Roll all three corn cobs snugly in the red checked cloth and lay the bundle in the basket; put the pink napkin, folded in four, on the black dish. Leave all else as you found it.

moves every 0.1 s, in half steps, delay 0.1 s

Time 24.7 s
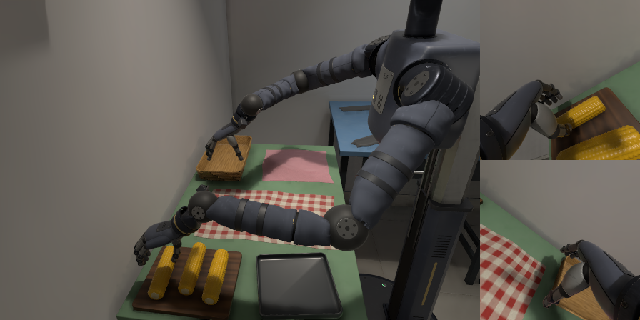C529 R475641514500600500401500516096t515488623i521606624m504606625r487607622l472604602e552591573 L435657409483599502598517491056t515489625i521417625m504417625r488416622l473415609e544616383

L500544500
L500544500
L500538500
L500528500
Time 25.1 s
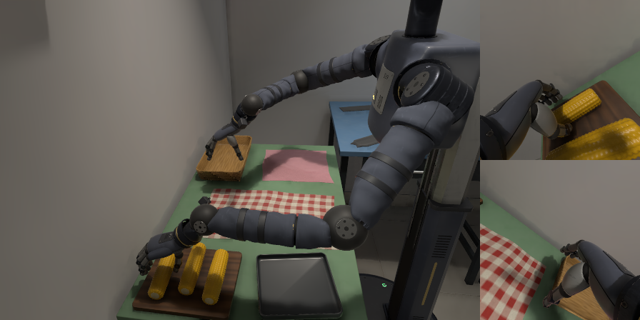C529 R475641514500600500401500516096t515488623i521606624m504606625r487607622l472604602e552591573 L435667409482598502598518490056t515489625i521417625m504417625r488416622l473415609e545618385

L502514500
hold
L500500500
hold
Lt500496500i500505501m500504500r500504500l500504500
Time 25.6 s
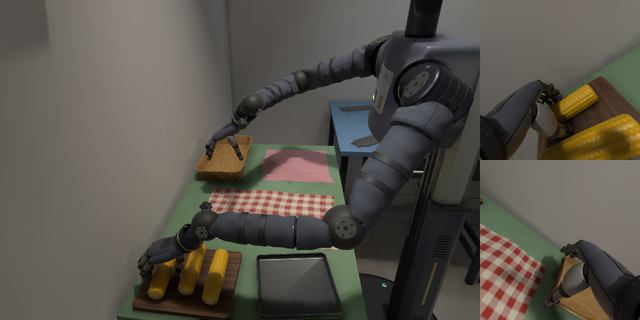C529 R475641514500600500401500516096t515488623i521606624m504606625r487607622l472604602e552591573 L435670409482598502598518490056t515489625i521417625m504417625r488416622l473415609e545619386

Lt500488500i500513501m500512500r500512500l500512500
Li500512500m500512500r500512500l500512500
Lt500498500i500501500m500501500r500507500l500505500
Lt501493498i500501499m500498499r500501500
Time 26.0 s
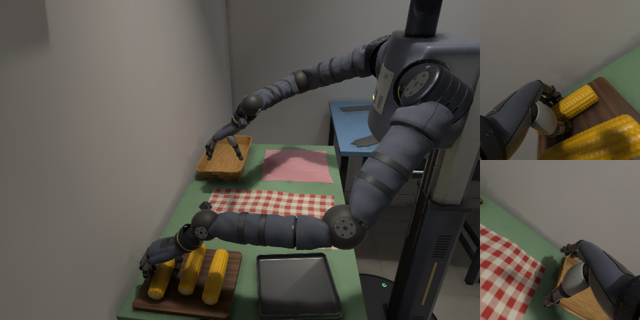C529 R475641514500600500401500516096t515488623i521606624m504606625r487607622l472604602e552591573 L435670409482598502598518490042t515483625i521426626m504426626r487426622l473426609e545619386

Lt501485497i500504499m500499499r500501500
Lt501482496i500508498m500503499r500503499
Lr500504499
L500494500t500482496i500512498m500506499l500503500
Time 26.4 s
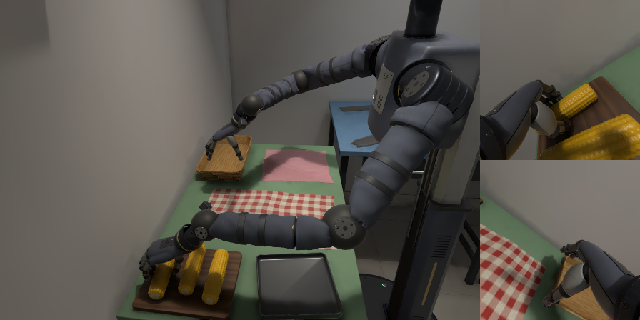C529 R475641514500600500401500516096t515488623i521606624m504606625r487607622l472604602e552591573 L435670409482598502598518490040t516480624i521425625m504424625r487425622l473425609e545619386

L500468500
L502440502
L518432516
L540440536498502500500
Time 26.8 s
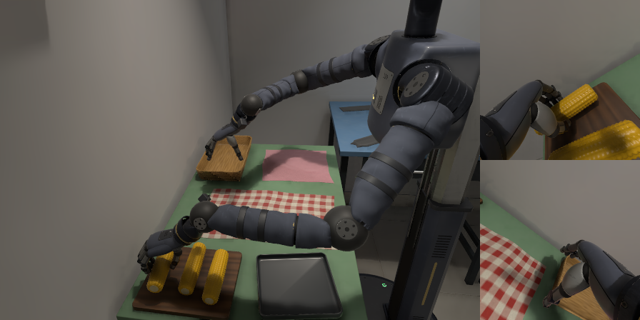C529 R475641514500600500401500516096t515488623i521606624m504606625r487607622l472604602e552591573 L436662410482598502598518490039t516480624i521426625m504426625r487426622l473428609e545618384

L566464557498504498500
L584488576500504498500
L593500585
L593500587500504500500
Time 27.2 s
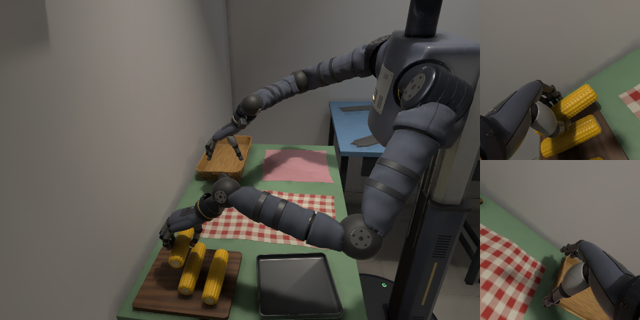C529 R475641514500600500401500516096t515488623i521606624m504606625r487607622l472604602e552591573 L451655424482598502598518487039t516480624i521426625m504426625r487426622l473428609e552622382

L593500587
L595500585500504498500
L595500585
L593502587500504498500
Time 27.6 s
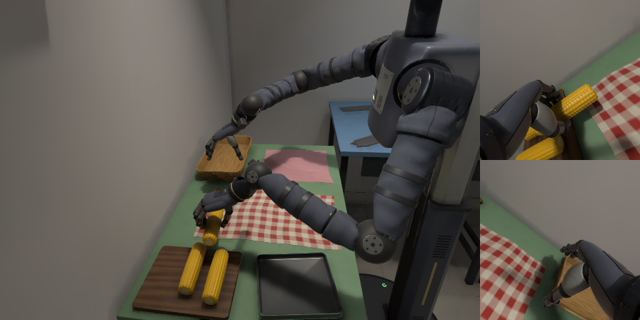C529 R475641514500600500401500516096t515488623i521606624m504606625r487607622l472604602e552591573 L471655442482598502597518485039t516480624i521426625m504426625r487426622l473428609e563630386

L593502587500504500500
L595500585500504500500
L595500585500504498500e537522542
L591502583500504498500e535518543
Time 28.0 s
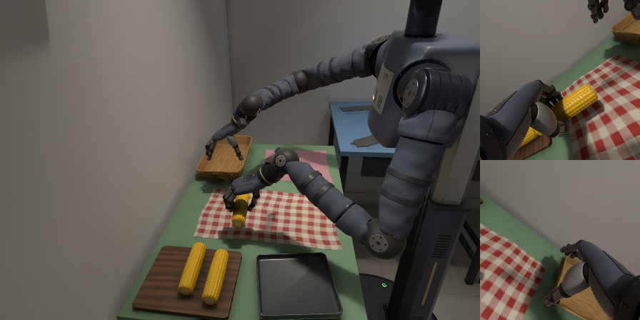C529 R475641514500600500401500516096t515488623i521606624m504606625r487607622l472604602e552591573 L492656461482598502597518483039t516480624i521426625m504426625r487426622l473428609e572637395

L582514574500504500500e539518542
L569528561e531512527
L542542538500502498500e517504506
L516546514e512500495
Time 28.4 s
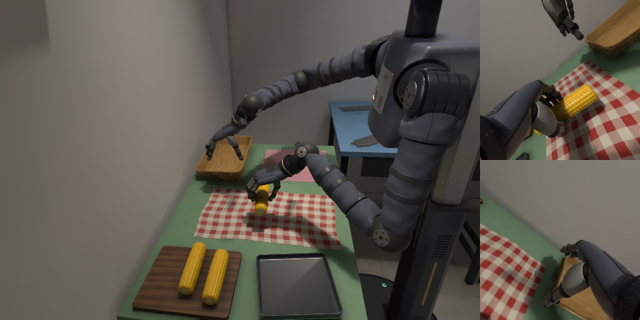C529 R476641514500600500401500516096t515488623i521606624m504606625r487607622l472604602e552591573 L509661477483598502597517481039t516480624i521426625m504426625r487426622l473428609e580640403

L502530502
L500510498
hold
hold
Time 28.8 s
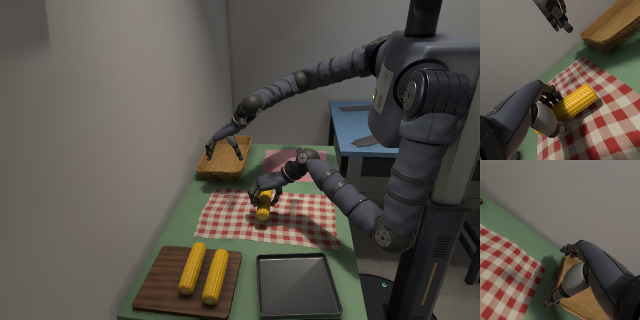C529 R475641514500600500401500516096t515488623i521606624m504606625r487607622l472604602e552591573 L509666477483599503597517480039t516480624i521426625m504426625r487426622l473428609e581640403

L502516502502500500500
L502532502
L500534500502500502500
L500524500
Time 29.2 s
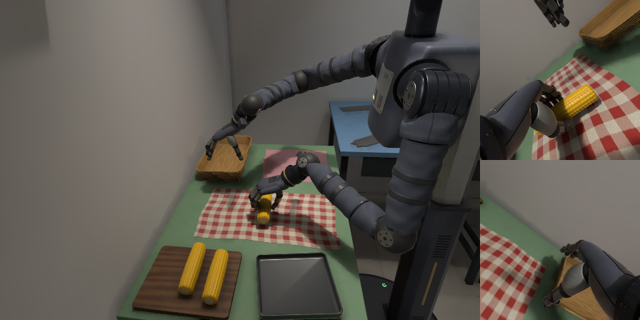C529 R475641514500600500401500516096t515488623i521606624m504606625r487607622l472604602e552591573 L509671477483598504597517481039t516480624i521426625m504426625r487426622l473428609e583640402

L502512500
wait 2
L500500500t499491498i499505499m500502499r500502500
Lt500501500i500501500m500501500r500501500
Lt500501500i500498500m500498500r500498500l500498500
Lt500502500i500497500m500497500r500497500l500497500
